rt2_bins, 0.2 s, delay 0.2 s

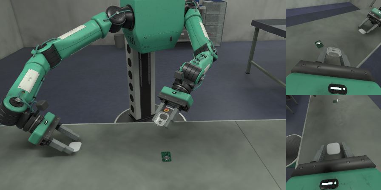R 583 -632 19, 36 68 -64, 88 -48 0, 57. L 689 -349 68, 28 -77 -58, -94 -34 0, 42. Camera 1183 -674 483, -78 41 -47, 48 88 -3

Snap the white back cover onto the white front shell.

0 128 128 126 128 128 128 122 128 128 128 128 128 128 182
